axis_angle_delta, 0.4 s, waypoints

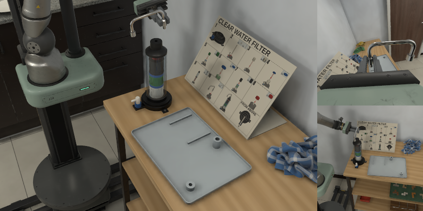R 340 372 353, 99 -1 -17, -3 -99 -14, 16. Base. Camera 1289 -148 906, -67 35 -65, 47 88 0

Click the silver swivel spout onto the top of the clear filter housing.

position: -1.3 -2.1 -3.5; rotation: -0.94 -0.28 0.21 8.9; gripper: 0.0
base: 0.0 0.1 0.0
